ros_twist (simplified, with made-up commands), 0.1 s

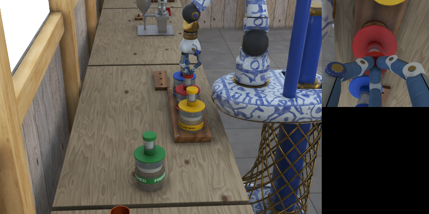R 325 -29 1006, 0 -1 -100, 95 -32 0, 5, tips 0 -11 147, 9 5 146, -9 5 146. Base. Camera 525 1693 1749, -4 -88 -47, -100 4 0

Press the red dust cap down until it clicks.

twist: {linear: {x: 0.002, y: -0.022, z: 0.000}, angular: {x: 0.00, y: 0.00, z: 0.00}}
gripper: {position: 0.006}
thumb: {thumb_x: 0.000, thumb_y: 0.000, thumb_z: 0.000}
index: {index_x: 0.000, index_y: 0.000, index_z: 0.000}
middle: {middle_x: 0.000, middle_y: 0.000, middle_z: 0.000}
cmd_vel: {linear: {x: 0.000, y: 0.000}, angular: {z: 0.00}}
